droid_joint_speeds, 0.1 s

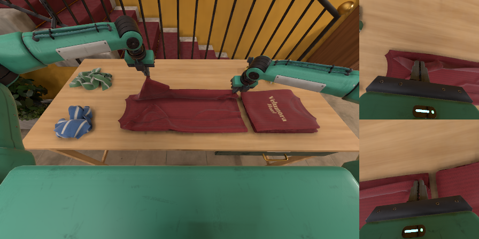R joints 92 57 -105 106 69 -64 -125, 634 -317 893, 37 0 -93, 0 -100 0, 3. L joints 98 40 -94 105 78 -81 -114, 634 162 1010, 34 0 -94, -1 -100 0, 3. Torso joints 606. Base. Head 0 57. Camera 125 -1 1383, 54 0 -84, 0 -100 0

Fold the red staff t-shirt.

[-0.10, 0.19, -0.02, 0.33, -0.62, 0.25, 0.38, 0.98, -0.09, 0.17, -0.09, 0.48, -0.42, 0.14, 0.38, 0.98, -0.001, 0.000, 0.000, 0.00, 0.00, 0.00]
